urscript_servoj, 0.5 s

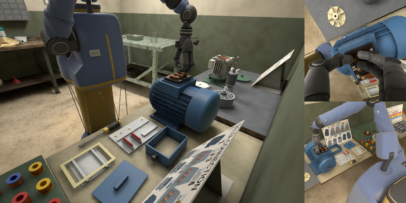R joints 150 -13 -137 99 -18 49 -132, 655 222 267, 0 0 -100, 94 -33 0, 9, tips 0 -17 159, 15 15 160, -15 15 160. Torso joints 506. Camera 1155 -418 534, -65 57 -51, 65 76 2
servoj([2.6097, -0.2186, -2.3929, 1.7356, -0.3228, 0.8467, -2.2979])
rq_move(240)
set_thumb([0.000, -0.017, 0.159])
set_index([0.015, 0.015, 0.160])
set_middle([-0.015, 0.015, 0.160])
set_torso([0.506])

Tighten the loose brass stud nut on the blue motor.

servoj([2.5857, -0.1994, -2.3610, 1.7327, -0.3847, 0.8388, -2.3684])
rq_move(255)
set_thumb([0.000, -0.012, 0.157])
set_index([0.015, 0.009, 0.159])
set_middle([-0.015, 0.009, 0.159])
